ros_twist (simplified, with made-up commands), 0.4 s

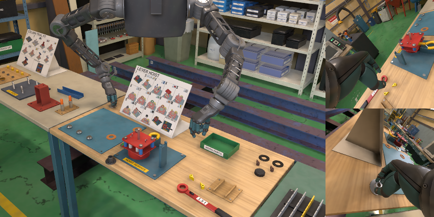R -21 -259 15, -1 2 -100, 92 40 0, 15, tips 15 31 124, 24 60 125, 7 62 125, -10 41 57. L 667 165 215, -1 0 -100, -32 95 1, 17, tips 15 -25 125, 15 -70 125, 6 -43 74, -10 -40 66. Base. Camera 1833 -68 947, -88 6 -46, 6 100 2

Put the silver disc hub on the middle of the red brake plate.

right_twist: {linear: {x: 0.000, y: 0.000, z: 0.011}, angular: {x: 0.00, y: 0.00, z: 0.00}}
right_gripper: {position: 0.000}
right_thumb: {thumb_x: 0.000, thumb_y: 0.000, thumb_z: 0.000}
right_index: {index_x: 0.000, index_y: 0.000, index_z: 0.000}
right_middle: {middle_x: 0.000, middle_y: 0.000, middle_z: 0.000}
right_ring: {ring_x: 0.000, ring_y: 0.002, ring_z: -0.003}
left_twist: {linear: {x: 0.000, y: 0.000, z: 0.000}, angular: {x: 0.00, y: 0.00, z: 0.00}}
left_gripper: {position: 0.017}
left_thumb: {thumb_x: 0.000, thumb_y: 0.000, thumb_z: 0.000}
left_index: {index_x: 0.000, index_y: 0.000, index_z: 0.000}
left_middle: {middle_x: 0.000, middle_y: 0.000, middle_z: 0.000}
left_ring: {ring_x: 0.000, ring_y: 0.000, ring_z: 0.000}
cmd_vel: {linear: {x: 0.000, y: 0.000}, angular: {z: 0.000}}
